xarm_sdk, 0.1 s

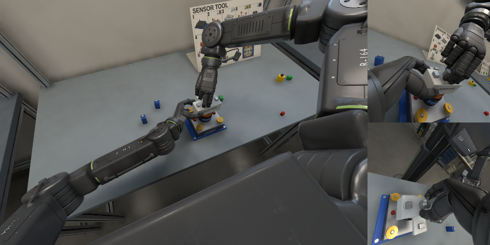R 427 -252 154, 1 1 -100, -81 59 0, 32, tips 13 17 104, 20 61 106, 5 62 105, -8 34 56, -18 33 50. L 428 -216 120, 0 -94 -34, -100 0 0, 40, tips 12 -12 104, 20 -65 105, 5 -65 105, -8 -36 47, -18 -35 43. Base. Head -23 57. Camera 119 -29 583, 50 -21 -84, -39 -92 0
right.set_servo_cartesian([427.1, -252.3, 154.3, 179.9, 0.7, -126.2])
right.set_gripper_position(337)
right.move_thumb(12.5, 16.7, 104.3)
right.move_index(19.9, 61.0, 105.8)
right.move_middle(4.7, 61.6, 105.3)
right.move_ring(-8.4, 33.9, 55.7)
right.move_little(-18.0, 33.0, 50.1)
left.set_servo_cartesian([428.2, -215.7, 119.8, -179.7, -70.0, -90.2])
left.set_gripper_position(419)
left.move_thumb(12.3, -12.5, 104.3)
left.move_index(20.0, -64.8, 105.1)
left.move_middle(4.7, -64.9, 105.1)
left.move_ring(-8.5, -36.0, 46.7)
left.move_little(-18.3, -35.4, 43.0)
base.move(0.0, 0.0, 0.0)
head.move(-22.8, 57.2)

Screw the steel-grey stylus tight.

right.set_servo_cartesian([427.5, -254.8, 155.7, 180.4, 0.2, -120.3])
right.move_thumb(12.4, 16.9, 104.3)
right.move_middle(4.7, 62.3, 105.4)
right.move_little(-17.8, 32.5, 50.2)
left.set_servo_cartesian([427.8, -215.5, 119.8, -179.6, -69.9, -90.4])
left.set_gripper_position(267)
left.move_thumb(15.1, -48.5, 92.0)
left.move_index(18.1, -44.6, 100.1)
left.move_middle(4.6, -45.6, 98.5)
left.move_ring(-8.6, -36.2, 46.4)
left.move_little(-17.9, -35.4, 43.1)
base.move(0.0, -0.1, 0.0)
